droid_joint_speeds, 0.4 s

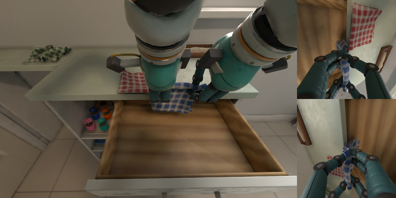R joints 68 54 -77 131 36 -81 -85, 416 -120 870, 52 7 -85, -85 0 -52, 0, tips 0 -6 142, 12 8 145, -12 9 146. L joints 122 17 -123 113 -125 49 139, 416 -26 868, 51 -7 -86, 86 -1 51, 0, tips 0 4 142, 12 -7 145, -12 -8 145. Torso joints 485. Base. Head 0 44. Camera 191 0 1045, 72 0 -69, 0 -100 0

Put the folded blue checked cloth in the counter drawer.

[-0.24, -0.03, -0.17, -0.12, -0.59, 0.15, 0.07, 1.00, 0.000, 0.000, 0.000, 0.000, 0.000, 0.000, 0.000, 0.000, 0.000, -0.35, -0.17, 0.00, -0.19, -0.39, 0.33, 0.14, 1.00, 0.000, 0.000, 0.000, 0.000, 0.000, 0.000, 0.000, 0.000, 0.000, -0.001, 0.000, 0.000, 0.000, 0.00, 0.00]
